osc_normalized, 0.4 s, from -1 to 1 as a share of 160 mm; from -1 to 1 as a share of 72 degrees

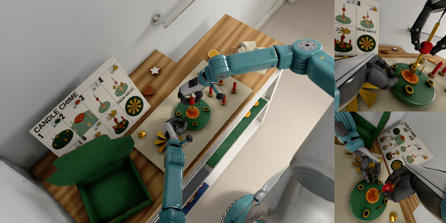R 555 -53 990, 0 0 -100, 71 71 0, 19, tips 14 28 124, 25 62 125, 6 63 125. L 553 13 890, 10 -80 -59, -99 -11 -3, 2, tips 20 -34 122, 18 -60 123, 6 -44 73. Base. Camera 117 328 2027, 40 -24 -88, -69 -72 -12

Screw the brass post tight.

[0.002, -0.004, -0.001, -0.003, -0.003, -0.598, 0.91, 0.000, 0.000, 0.000, 0.000, 0.000, 0.000, 0.000, 0.000, 0.000, 0.000, 0.000, 0.000, 0.000, 0.000, 0.000, 0.73, 0.000, 0.000, 0.000, 0.000, 0.000, 0.000, 0.000, 0.000, 0.000, 0.000, 0.000, 0.000]
